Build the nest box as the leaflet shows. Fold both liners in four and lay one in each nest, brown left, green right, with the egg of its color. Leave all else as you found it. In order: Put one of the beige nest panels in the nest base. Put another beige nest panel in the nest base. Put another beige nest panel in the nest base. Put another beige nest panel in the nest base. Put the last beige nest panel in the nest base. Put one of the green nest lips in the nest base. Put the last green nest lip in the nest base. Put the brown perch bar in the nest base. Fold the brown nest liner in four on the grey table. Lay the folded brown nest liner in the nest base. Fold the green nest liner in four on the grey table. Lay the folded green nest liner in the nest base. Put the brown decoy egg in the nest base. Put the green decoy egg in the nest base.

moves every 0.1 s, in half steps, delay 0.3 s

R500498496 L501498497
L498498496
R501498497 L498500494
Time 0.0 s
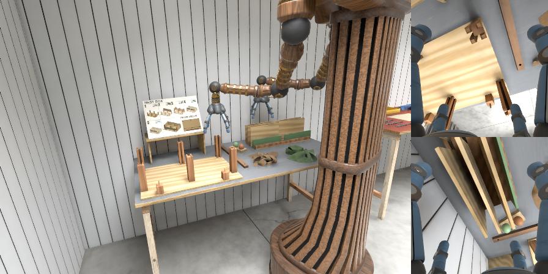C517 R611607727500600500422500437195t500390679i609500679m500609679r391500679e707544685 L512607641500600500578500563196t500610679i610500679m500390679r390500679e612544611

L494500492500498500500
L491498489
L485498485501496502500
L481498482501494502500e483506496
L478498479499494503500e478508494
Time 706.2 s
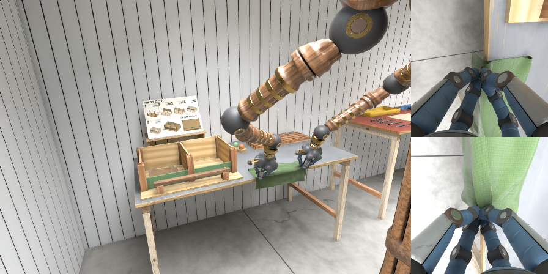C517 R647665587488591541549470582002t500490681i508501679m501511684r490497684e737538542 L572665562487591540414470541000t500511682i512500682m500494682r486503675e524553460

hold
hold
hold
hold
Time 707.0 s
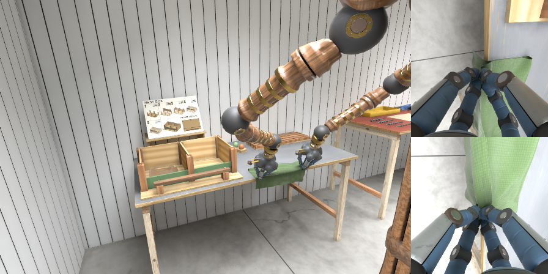C517 R647665587488591541549470582002t500490681i508501679m501511684r490497684e737538542 L572665562487591540414470541000t500511682i512500682m500494682r486503675e524552460

hold
hold
hold
hold
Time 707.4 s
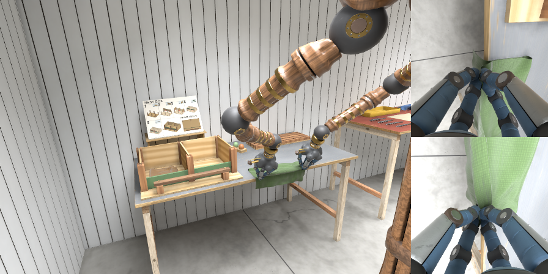C517 R647665587488591541549470582002t500490681i508501679m501511684r490497684e737538542 L572665562487591540414470541000t500511682i512500682m500494682r486503675e524552460

hold
hold
hold
R500496500 L500496500
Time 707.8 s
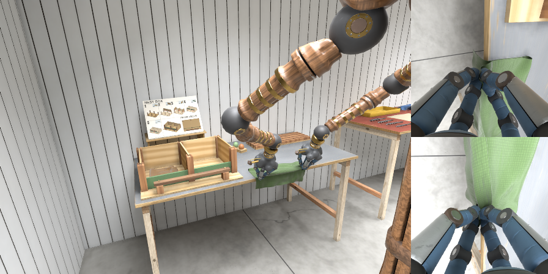C517 R647665587488591541549470582002t500490681i508501679m501511684r490497684e737538542 L572665562487591540414470541000t500511682i512500682m500494682r486503675e524552460

R500492504 L498492505
R498488510 L498486510
R495482515 L495478515
R493476520 L493470520
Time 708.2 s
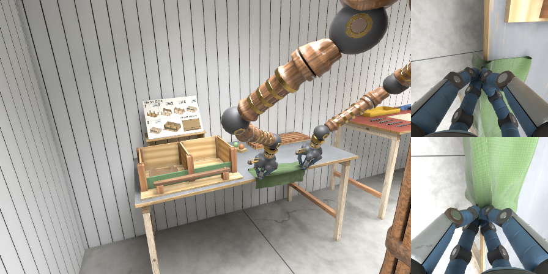C517 R647665587488591541549470582002t500490681i508501679m501511684r490497684e737538542 L572665562487591540414470541000t500511682i512500682m500494682r486503675e524552461

R493470525 L491466525
R492466527e484472518 L490462528
R489464531 L489458531
R490460533 L490458533
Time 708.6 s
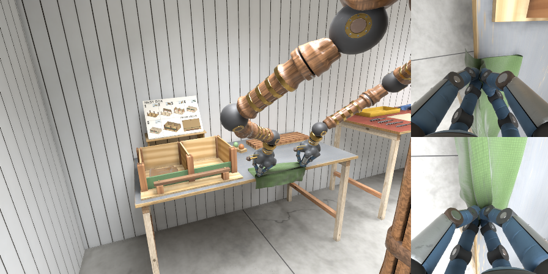C517 R645661591488591541549470582002t500490681i508501679m501511684r490497684e737536544 L571660566488591540414470541000t500511682i512500682m500494682r486503675e523550463

R489460531 L488456533
R490458533e484466518 L488454533
R490456533e481468517 L489454535
R490456533e484472513 L489454535
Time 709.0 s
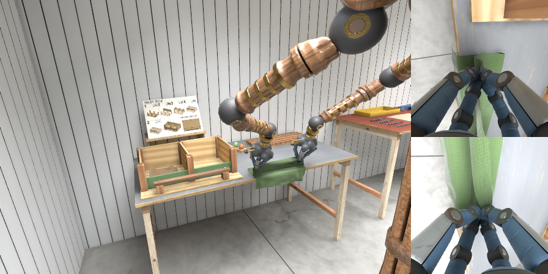C517 R643652599488591541549470582002t500490681i508501679m501511684r490497684e735528548 L568650575488591540414470541000t500511682i512500682m500494682r486503675e522543468

R492458532e486472513 L490454533
R491458530 L490454533
R492456527 L491456530
R493456525 L490456528
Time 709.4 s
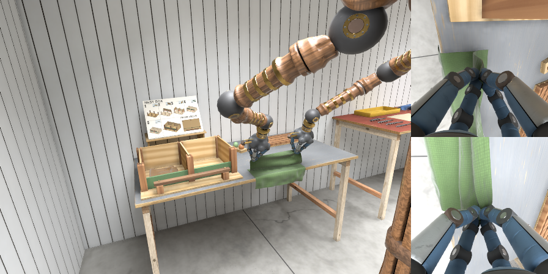C517 R640644606488591541549470582002t500490681i508501679m501511684r490497684e733523550 L566642582487591540414470541000t500511682i512500682m500494682r486503675e521539472

R494458522e487474510 L491456525
R491458521500498500500e485472511 L490456524
R493458520e486478508 L490456524
R495460519e488480507 L492456523
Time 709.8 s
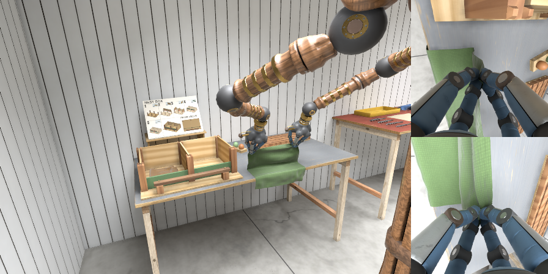C517 R639635612488591541549470582002t500490681i508501679m501511684r490497684e732517552 L564632589488591540414470541000t500511682i512500682m500494682r486503675e521533476

R495460519e488480507 L492456523
R494462518e487484505 L494460522
R494462518e487484505 L493460520
R495466515e487486505 L493464518
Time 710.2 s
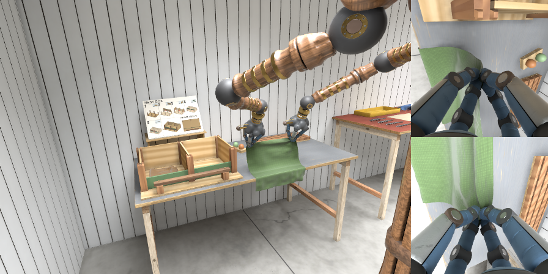C517 R637625618487591540549470582002t500490681i508501679m501511684r490497684e730509555 L562622595488591540414470541000t500511682i512500682m500494682r486503675e520527480

R498472510e489488505 L495470513
R498472510 L495470513
R498474510 L497472512
R498476510 L498474510e508486514
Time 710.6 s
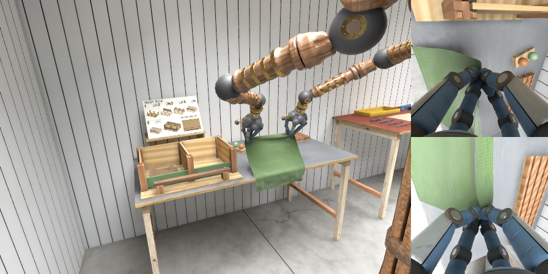C517 R636619621487591540549470582002t500490681i508501679m501511684r490497684e730506555 L560615599488591540414470541000t500511682i512500682m500494682r486503675e521523482

R498476510 L498474510e508486514
R499476507 L496474510e507488512
R498480505 L497478508e507488512
R499480507 L497480508
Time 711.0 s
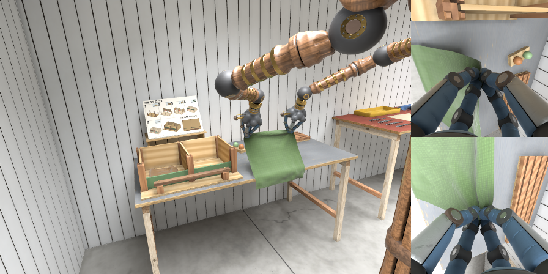C517 R635613624487591540549470582002t500490681i508501679m501511684r490497684e729502556 L559609603488591540414470541000t500511682i512500682m500494682r486503675e521519484

R500484504 L498484505
R501490502 L499488503
R500494500 L500490500
hold
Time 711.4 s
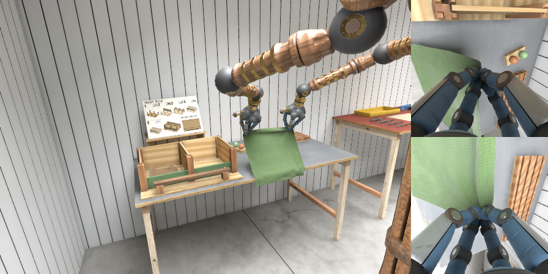C517 R634609626487591540549470582002t500490681i508501679m501511684r490497684e729500556 L559605605487591540414470541000t500511682i512500682m500494682r486503675e521517485

hold
hold
hold
hold
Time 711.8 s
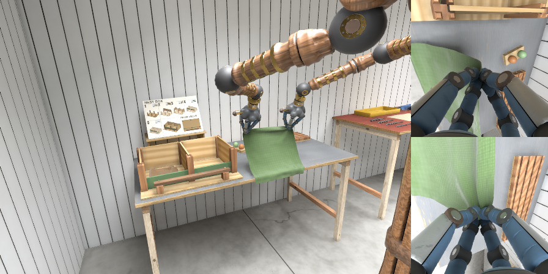C517 R634609626487591540549470582002t500490681i508501679m501511684r490497684e729500556 L558604605487591540414470541000t500511682i512500682m500494682r486503675e521516485

hold
hold
hold
hold
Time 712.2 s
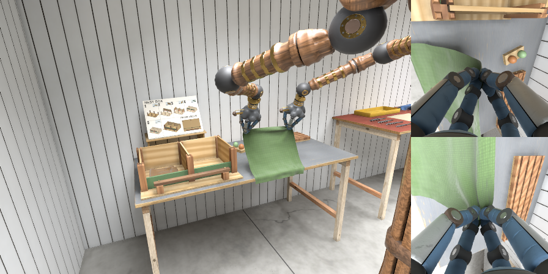C517 R634609626487591540549470582002t500490681i508502679m501511684r490497684e729500556 L558604605487591540414470541000t500511682i512500682m500494682r486503675e521516485

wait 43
L499500498
R500502500 L500504500
R500508500 L500510500
R501514502 L499516503
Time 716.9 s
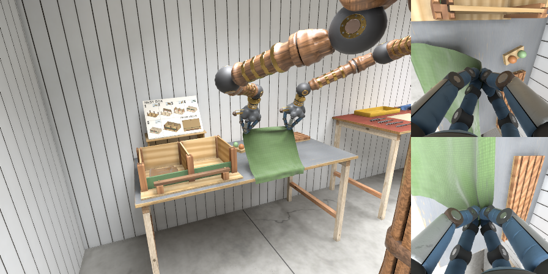C517 R634609626487591540549470582002t500490681i508502679m501511684r490497684e729500556 L558604605487591540414470541000t500511682i512500682m500494682r486503675e521516485

R500520504 L500522504
R499524507 L500526504
R498526505e474520500 L498530505
R500528506 L496530506
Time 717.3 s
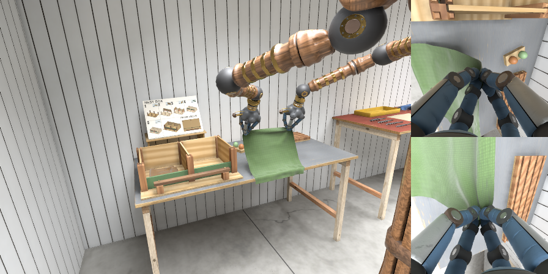C517 R634611627487591540549470582002t500490681i508502679m501511684r490497684e728502556 L558607606488591540414470541000t500511682i512500682m500494682r486503675e522517486

R499528507 L497530503
R499530503 L500530500
R501528502 L502530499
R502528499502500499500 L501528497
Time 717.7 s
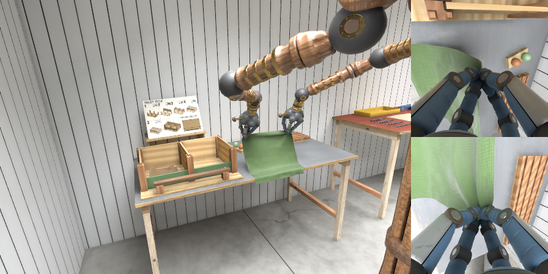C517 R633619629487591540549470582002t500490681i508502679m501511684r490497684e725507556 L557615608488591540414470541000t500511682i512500682m500494682r486503675e526522487

R501528497504500500500e481522497 L501528493e513514505
R501528493e483520496 L502528488e510512504
R501524493503500501500e487524495 L503524488502500499500
R504522490503500501500e491522495 L504522483
